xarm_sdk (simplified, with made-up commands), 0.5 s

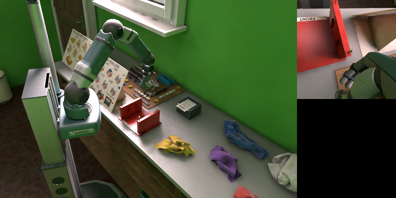R 497 252 986, 52 -30 -80, -69 40 -60, 14, tips 15 32 125, 21 61 125, 4 61 125. Base. Camera 131 -979 1890, 22 78 -59, 97 -25 2
arm.set_servo_cartesian([497.2, 251.9, 985.8, -143.1, -0.2, -119.9])
arm.set_gripper_position(125)
arm.move_thumb(15.5, 32.2, 124.5)
arm.move_index(21.1, 61.3, 125.3)
arm.move_middle(4.2, 61.4, 124.8)
base.move(0.0, 0.0, 0.0)

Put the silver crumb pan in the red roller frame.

arm.set_servo_cartesian([517.8, 392.5, 983.6, -143.1, -0.1, -99.5])
arm.set_gripper_position(128)
arm.move_thumb(15.4, 32.5, 124.5)
arm.move_index(21.0, 61.4, 124.6)
arm.move_middle(4.2, 61.5, 124.4)
